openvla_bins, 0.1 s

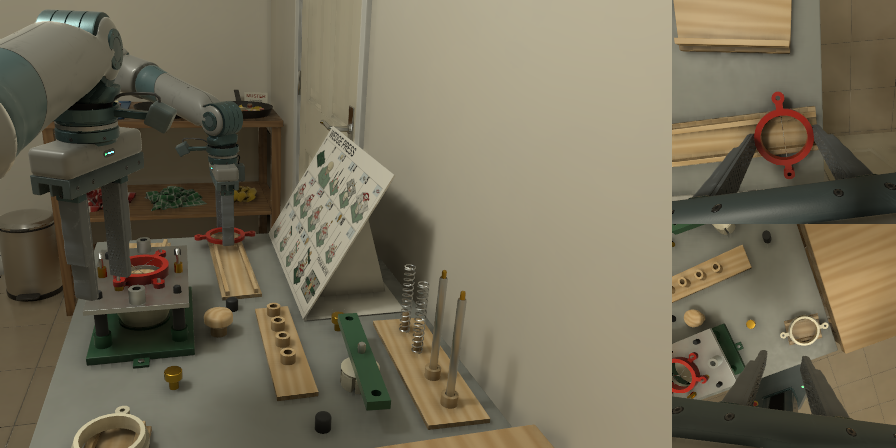R -272 62 688, -4 93 36, -27 33 -90, 52. L -252 19 1335, -4 94 35, -31 -34 89, 87. Base. Camera 1326, 4 -94 -35

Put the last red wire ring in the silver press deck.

128 128 128 128 128 128 104 126 122 111 128 130 129 153 128 128 128
